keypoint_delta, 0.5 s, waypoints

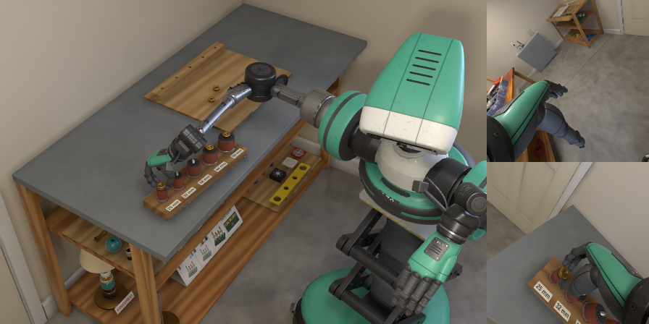R -231 1240 1283, 0 100 0, -92 0 40, 26, tips 15 26 124, 24 69 126, 6 65 124, -10 43 56, -22 42 51. L 359 1029 764, 0 100 0, 72 0 69, 96, tips 15 12 123, 21 -106 124, 4 -106 125, -13 -107 122, -28 -104 102. Base. Camera 1337, 0 67 74, 100 -1 0

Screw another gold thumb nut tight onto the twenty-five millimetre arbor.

R499502499483500512521500492t500507500i499491499m501497502r500498510l501497509 L500500500 B500500500
